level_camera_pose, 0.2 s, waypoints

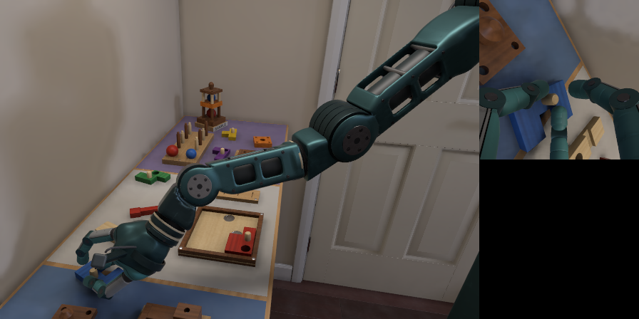R -239 437 425, -82 56 15, -12 -42 90, 25, tips 0 -21 153, 18 10 152, -18 10 153. Base. Camera 477, 2 45 89, 100 -4 0
R440609356418556515488458590025t500500500i500500500m500500500 B500500500

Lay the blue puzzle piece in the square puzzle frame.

R440611356418556515488458590025
